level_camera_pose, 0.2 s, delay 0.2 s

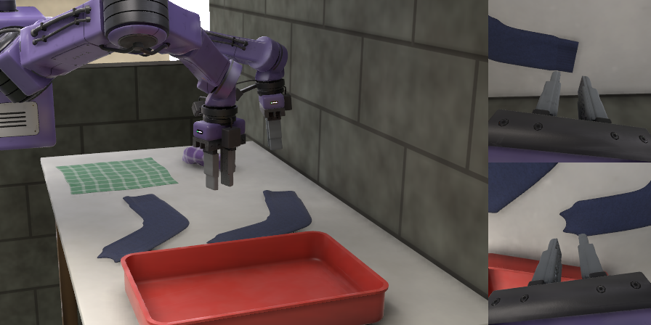R -46 415 1339, 0 100 0, 75 0 66, 28. L 76 415 1654, 10 100 1, -10 0 99, 28. Base. Camera 550, 0 27 96, 100 -1 0
R488604585500600500575500566028 L519604663510600501490500599028 B500500500

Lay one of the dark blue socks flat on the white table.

R490614585500600500576500565031 L521614663510600501491500600028
